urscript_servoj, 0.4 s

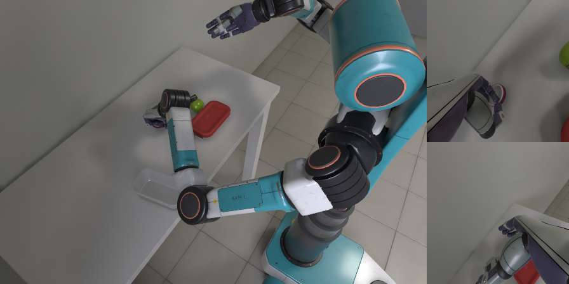R joints 90 41 -51 132 -126 98 -21, 527 -53 350, 54 75 -38, 61 -66 -43, 93, tips 15 -10 122, 21 103 119, 4 105 123, -13 105 119, -28 101 98. L joints 55 25 -45 94 25 -84 33, 642 118 4, -1 11 -99, -99 11 2, 0, tips 17 -39 104, 19 -55 103, 7 -32 78, -8 -29 71, -17 -31 62. Torso joints 278. Camera 102 567 802, 34 -50 -80, -83 -56 -1
servoj([1.5768, 0.7106, -0.8887, 2.2969, -2.1995, 1.7117, -0.3731]) # right
rq_move(0) # right
set_thumb([0.015, -0.010, 0.122]) # right
set_index([0.021, 0.103, 0.119]) # right
set_middle([0.004, 0.105, 0.123]) # right
set_ring([-0.013, 0.105, 0.119]) # right
set_little([-0.028, 0.101, 0.098]) # right
servoj([0.9579, 0.4405, -0.7867, 1.6320, 0.4300, -1.4682, 0.5787]) # left
rq_move(255) # left
set_thumb([0.017, -0.039, 0.104]) # left
set_index([0.019, -0.055, 0.103]) # left
set_middle([0.007, -0.032, 0.078]) # left
set_ring([-0.008, -0.029, 0.071]) # left
set_little([-0.017, -0.031, 0.062]) # left
set_torso([0.278])

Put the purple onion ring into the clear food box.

servoj([1.0644, 0.4699, -0.7580, 1.7273, 0.5025, -1.6369, 0.5844]) # left
rq_move(254) # left
set_thumb([0.018, -0.042, 0.102]) # left
set_index([0.020, -0.051, 0.101]) # left
set_middle([0.007, -0.032, 0.074]) # left
set_ring([-0.008, -0.028, 0.067]) # left
set_little([-0.016, -0.031, 0.060]) # left
